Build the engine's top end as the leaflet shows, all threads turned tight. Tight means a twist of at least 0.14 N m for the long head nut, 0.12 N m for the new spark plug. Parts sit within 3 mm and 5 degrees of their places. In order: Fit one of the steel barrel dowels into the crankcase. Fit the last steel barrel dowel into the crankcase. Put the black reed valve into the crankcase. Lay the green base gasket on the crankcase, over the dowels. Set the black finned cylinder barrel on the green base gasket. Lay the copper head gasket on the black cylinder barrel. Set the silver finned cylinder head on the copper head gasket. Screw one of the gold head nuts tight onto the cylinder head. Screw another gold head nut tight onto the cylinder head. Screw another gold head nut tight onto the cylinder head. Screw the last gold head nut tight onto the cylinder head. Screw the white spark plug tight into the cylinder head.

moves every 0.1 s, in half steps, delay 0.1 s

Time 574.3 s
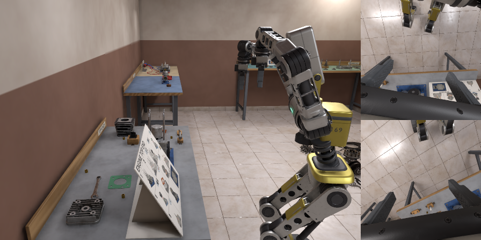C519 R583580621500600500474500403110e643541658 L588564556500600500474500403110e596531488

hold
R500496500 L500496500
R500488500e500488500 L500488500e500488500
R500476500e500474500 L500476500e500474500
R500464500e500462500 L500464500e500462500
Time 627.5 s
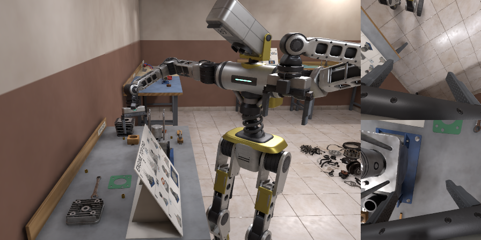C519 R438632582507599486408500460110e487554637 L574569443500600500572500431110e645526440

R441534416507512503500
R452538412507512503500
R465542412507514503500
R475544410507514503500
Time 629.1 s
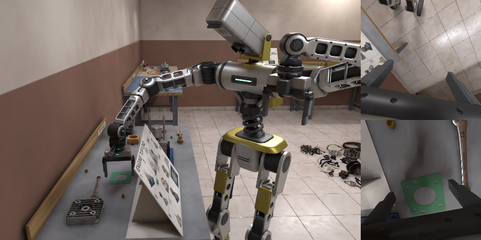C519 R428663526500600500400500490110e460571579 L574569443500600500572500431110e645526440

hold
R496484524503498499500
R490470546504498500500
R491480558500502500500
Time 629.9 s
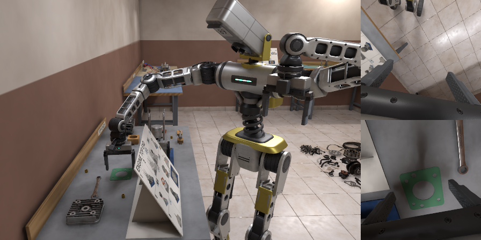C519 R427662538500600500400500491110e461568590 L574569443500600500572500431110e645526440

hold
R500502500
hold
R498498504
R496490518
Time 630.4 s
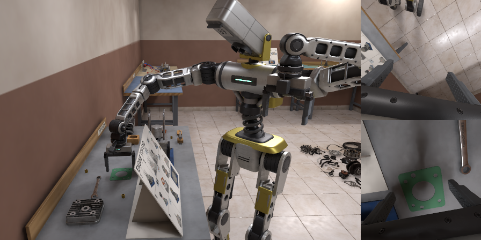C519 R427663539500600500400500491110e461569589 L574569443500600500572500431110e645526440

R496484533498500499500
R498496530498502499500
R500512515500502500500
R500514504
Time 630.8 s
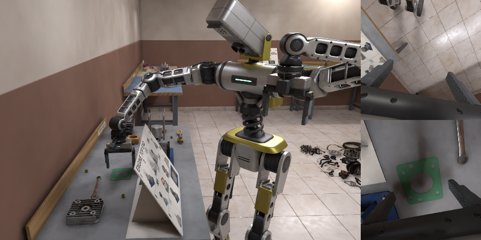C519 R426662544500600499400500492110e461568594 L574569443500600500572500431110e645526440

R500504500502500501500
hold
R500500500
R500504500
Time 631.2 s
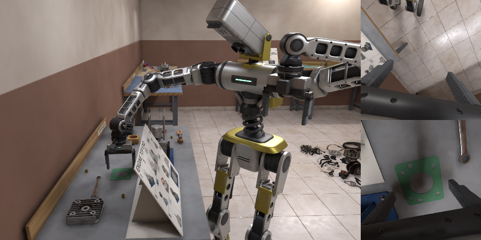C519 R427663545500600500400500492110e461568594 L574569443500600500572500431110e645526440

R499518502
R499534502
R499534502
R499526497
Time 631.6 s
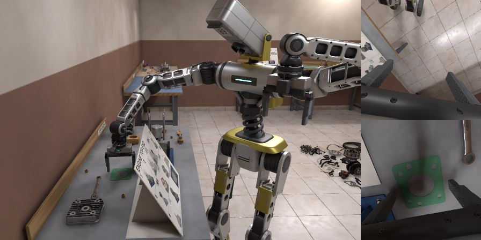C519 R426668545500600500400500492110e461570592 L574569443500600500572500431110e645526440

hold
R500504500
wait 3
R500502500
R500504500
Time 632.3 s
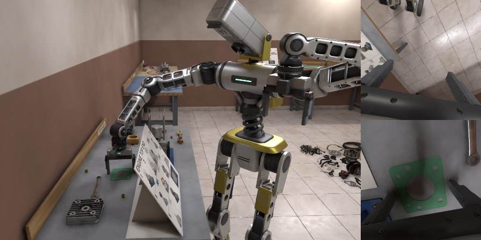C519 R426670545500600500400500492110e462572591 L574569443500600500572500431110e645526440

R501504498
R501504498
R500504500
R499506502
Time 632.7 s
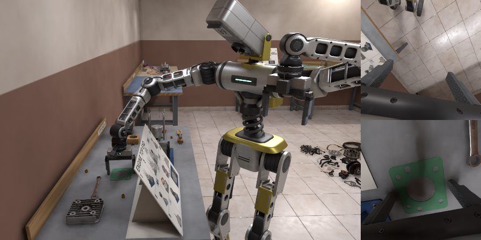C519 R426671544500600500400500492110e462573590 L574569443500600500572500431110e645526440

R499506502
hold
R500508500
R500502500
hold
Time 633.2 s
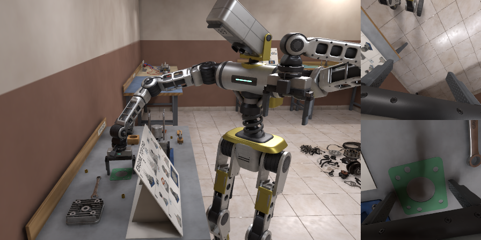C519 R426671545500600500400500492110e462573590 L574569443500600500572500431110e645526440

hold
hold
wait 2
R500502500500500500487
hold
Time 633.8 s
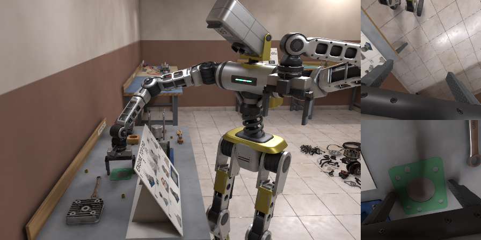C519 R426671544500600500400500492110e462573590 L574569443500600500572500431110e645526440

hold
hold
hold
R499502502500500500490
R499502502500500500490
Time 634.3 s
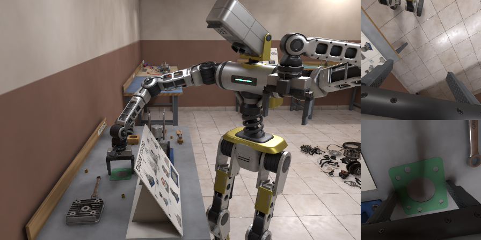C519 R426671544500600500400500492099e462573590 L574569443500600500572500431110e645526440

R501502503500500500490
hold
hold
R500502500
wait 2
R496484509
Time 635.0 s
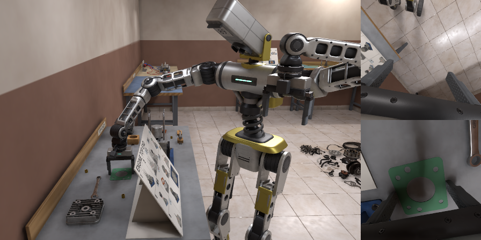C519 R426671545500600500400500492099e462573590 L574569443500600500572500431110e645526440

R492466523
R486452551
R480448577
R477442590
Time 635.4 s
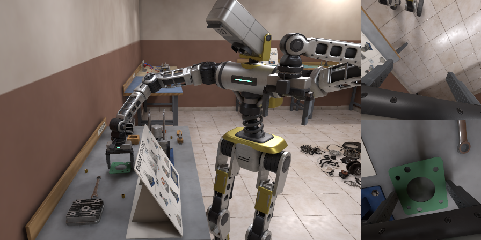C519 R424664552500600500400500492099e462569596 L574569443500600500572500431110e645526440

R478438591501500498500
R484432589503500499500
R487428586
R492422584
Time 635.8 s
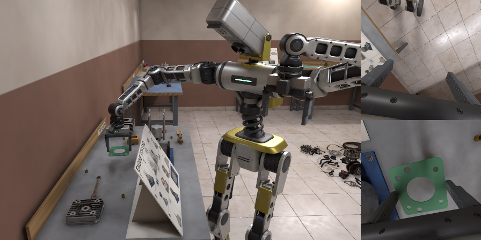C519 R420650571500600501400500492099e467562612 L574569443500600500572500431110e645526440

R499418581
R506414573
R512410565
R521404556503502499500
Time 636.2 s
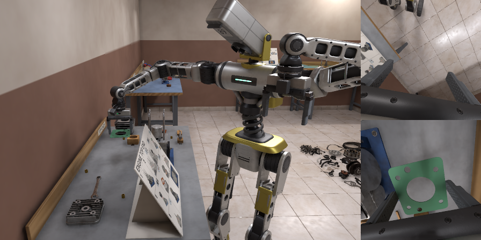C519 R420632588500600501400500492099e475556626 L574569443500600500572500431110e645526440

R532402545
R545402531500502500500e547494546
R556406517e546502539
R567412498499502497500
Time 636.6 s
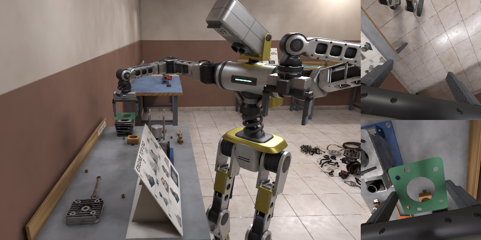C519 R428611597499600501400499493099e486553636 L574569443500600500572500431110e645526440

R576422482499504497500
R583434467
R589448455
R594466444499502497500
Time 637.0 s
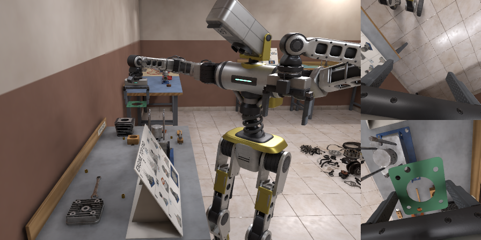C519 R444595593499600501400500495099e494553642 L574569443500600500572500431110e645526440

R593484437499504497500e499504502
R586506436498504499500e492506499
R573522441e490502493
R549532459e490498493
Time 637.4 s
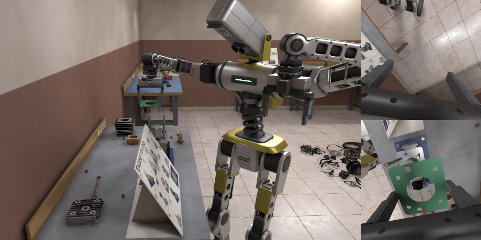C519 R463593580499600501400499497099e495554643 L574569443500600500572500431110e645526440

R526536477e495500498
R509524491
hold
R501500498
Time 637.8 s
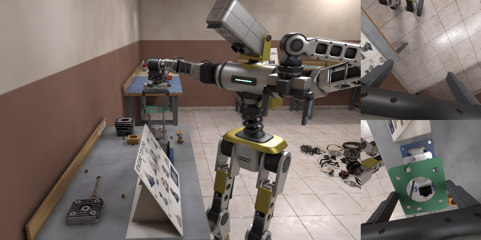C519 R468599576500600500400500497099e494554642 L574569443500600500572500431110e645526440

hold
hold
R501504498
R501508498498502499500
R501510498
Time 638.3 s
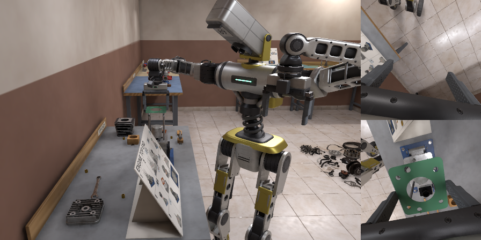C519 R468599576500600500400500497099e494554642 L574569443500600500572500431110e645526440

R500508500
R500508500
R500510500
R500510500
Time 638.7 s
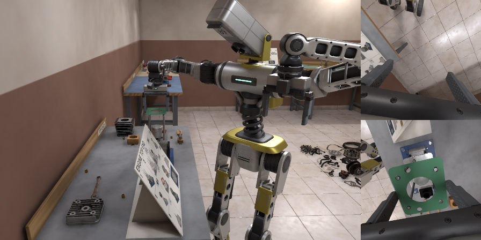C519 R468601576500600499400500498099e495554643 L574569443500600500572500431110e645526440

R500508500
hold
hold
hold
R502522501
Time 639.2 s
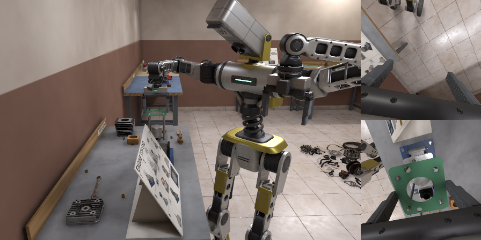C519 R468603576500600499400500498099e495553643 L574569443500600500572500431110e645526440

R502544501
R500558500
R498562499
R500566500
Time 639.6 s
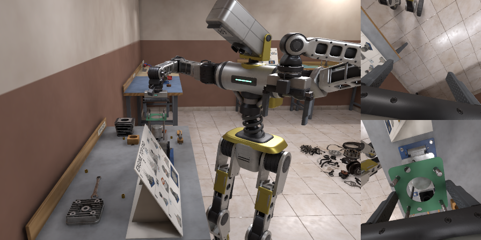C519 R468610576500600499400500498099e495553643 L574569443500600500572500431110e645526440

R500566500
R500566500
R500564500e483506490
R501554498
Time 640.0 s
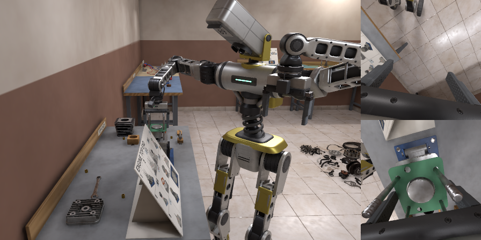C519 R468625576500600499400500498099e493552641 L574569443500600500572500431110e645526440

R500538500
R502520501
hold
R500500500
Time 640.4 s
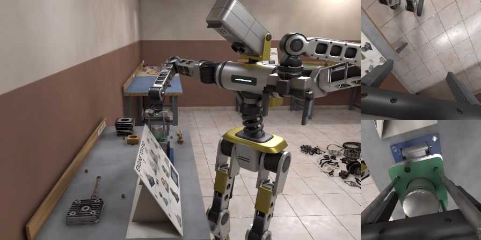C519 R468633576500600499400500498099e490552640 L574569443500600500572500431110e645526440

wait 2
R500504500
R500508500
R500512500
R500512500
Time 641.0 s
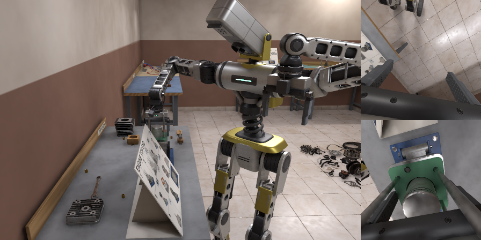C519 R468634576500600499400500498099e490552639 L574569443500600500572500431110e645526440

R500512500
R500510500
hold
R500500500
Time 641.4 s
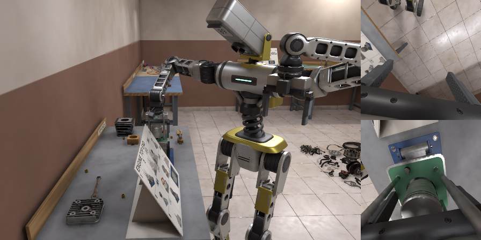C519 R468636576500600500400500498099e489552639 L574569443500600500572500431110e645526440

hold
hold
hold
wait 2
R500500500500500500510
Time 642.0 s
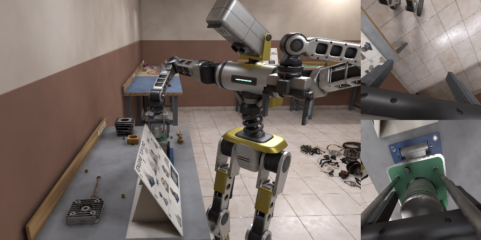C519 R468636576500600499400500498099e489552639 L574569443500600500572500431110e645526440

R501500498500500500509
hold
R500500500
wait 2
R500468500
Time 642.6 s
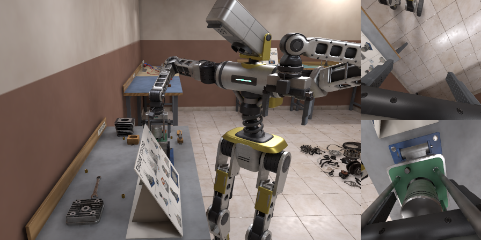C519 R468636575500600499400500498108e489552639 L574569443500600500572500431110e645526440

R500432500
R500406500
R498396499499500497500
R487396499495498498500e519508511
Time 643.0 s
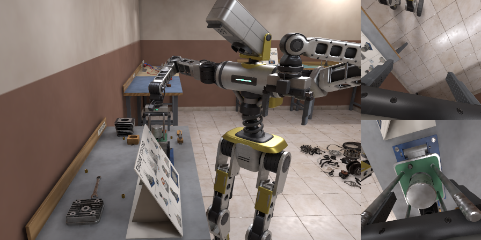C519 R468624575500600499400500498108e493552641 L574569443500600500572500431110e645526440

R471404496489498500500e513512506
R448416485483496499500e491512496
R427428471478494499500
R420436455478494499500
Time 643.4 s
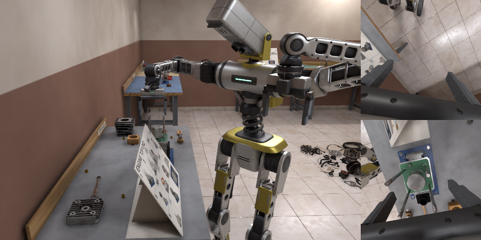C519 R462604574501600491400501496108e495553643 L574569443500600500572500431110e645525440

R423442443478496499500
R428448430478498499500
R434454422480500500500
R439460413482502501500
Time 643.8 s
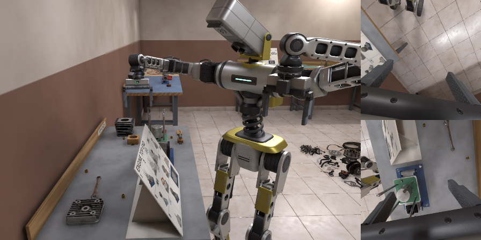C519 R446591563503597476400501493108e484553635 L574569443500600500572500431110e645526440

R440464409482504501500
R445468409485506500500
R448470412485506500500
R457472426488504501500
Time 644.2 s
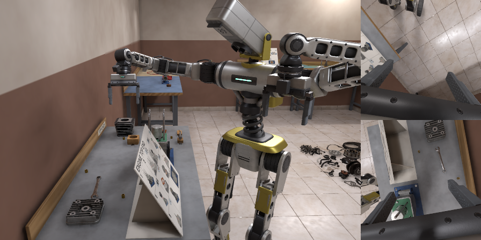C519 R433583544503593464400501495108e472552621 L574569443500600500572500431110e645526440

R468476444491504500500
R484484468
hold
hold
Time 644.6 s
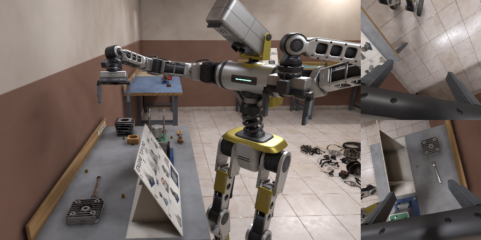C519 R427578531502591458400501498108e466551610 L574569443500600500572500431110e645526440

hold
hold
hold
B499500505
B497500513
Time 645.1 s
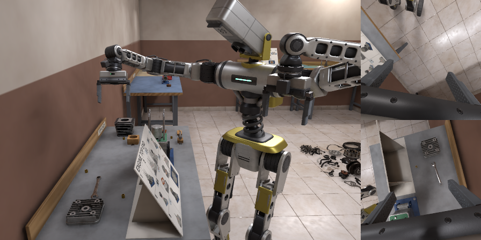C519 R427578531502591458400501498108e466551610 L574569443500600500572500431110e645526440

R500500500 B494500523
R501500498 B492500532
L502500501 B490500542
R501500498 L503500499 B488499550
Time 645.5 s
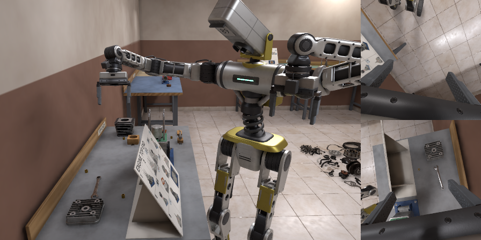C519 R429578523504591458400501492108e463551605 L582569444500600500577500436110e653526446

B486499557
B485499564
R500498500 B483499570
B482499574
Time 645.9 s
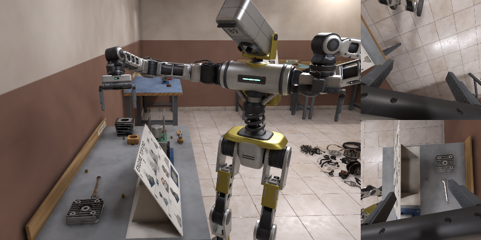C519 R439578503511591459403501475108e459551589 L603569450500600500586500449110e673526464

R501500498 L502500501 B481499578
B481498581
B480498583
B480498583
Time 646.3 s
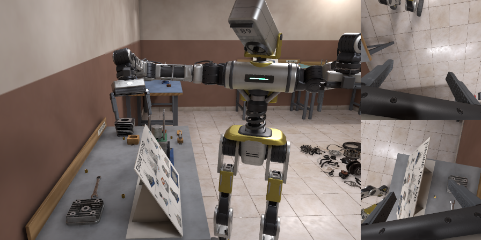C519 R459578477520591463411501454108e458551566 L630569464500600500595500470110e695526493

B480499582
B481499580
B482499577
B482499573
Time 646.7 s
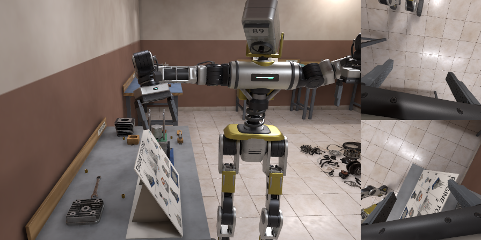C519 R485578457529591469425501434108e463551542 L654569485500600500600500494110e710526529

B483499567
B485499561
R498500501 B487499554
L498500499 B489499547
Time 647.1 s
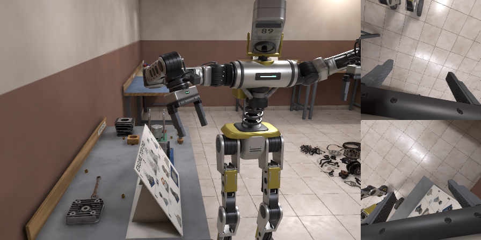C519 R510578445534591475440501420108e471551524 L670569507500600500599500514110e716526561

R498500500 B491500538
B493500529
R498500500 L500500498 B495500520
B498500510
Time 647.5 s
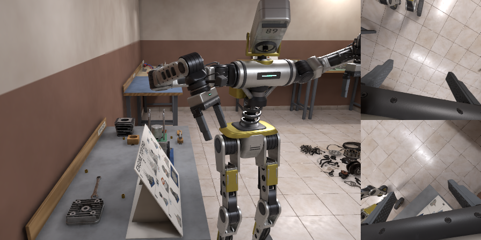C519 R525578440537591479450501413108e478551514 L677569521500600500597500526110e716526580

R496500500 L498500496 B498500499
B493500485
B485500470
R496498504 B477501456
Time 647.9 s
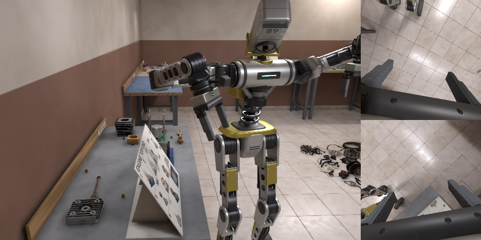C519 R525579441537591480450501413108e477551516 L677569521500600500597500526110e715526581

B471501444
B467502435
R498500502 L498500500 B464502429
B463503426
